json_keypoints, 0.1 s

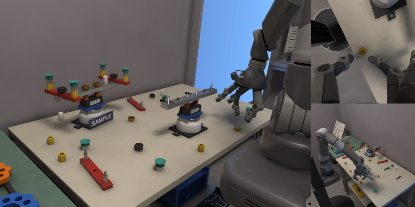R 316 -264 73, 6 14 -99, 91 -43 0, 38, tips 0 -37 175, 30 123 158, 0 24 176, -30 122 159. Base. Camera -74 634 428, 64 -68 -34, -71 -70 6
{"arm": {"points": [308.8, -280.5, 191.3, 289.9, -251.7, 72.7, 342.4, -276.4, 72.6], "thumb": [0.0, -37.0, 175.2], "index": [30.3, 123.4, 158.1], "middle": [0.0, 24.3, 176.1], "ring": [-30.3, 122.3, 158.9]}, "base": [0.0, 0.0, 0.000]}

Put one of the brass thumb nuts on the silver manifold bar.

{"arm": {"points": [308.6, -279.6, 191.5, 293.5, -252.7, 72.9, 338.7, -273.9, 72.8], "thumb": [0.0, -31.8, 174.8], "index": [30.3, 123.7, 158.1], "middle": [0.0, 25.9, 176.4], "ring": [-30.3, 122.4, 158.7]}}
